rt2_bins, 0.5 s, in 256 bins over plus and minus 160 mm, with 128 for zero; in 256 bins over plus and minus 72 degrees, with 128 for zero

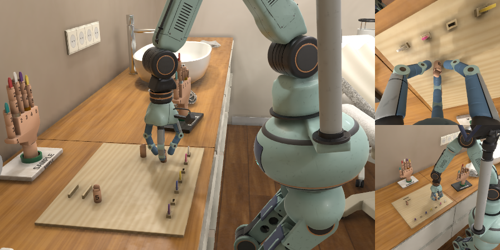R 335 181 37, 0 0 -100, 81 58 0, 29, tips 0 -22 146, 20 11 147, -20 11 146. Base. Camera 150 1108 482, 12 -93 -36, -99 -12 -1

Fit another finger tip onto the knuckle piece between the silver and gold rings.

0 128 128 128 128 128 128 254 128 134 128 122 125 128 133 126 128 128 128 128
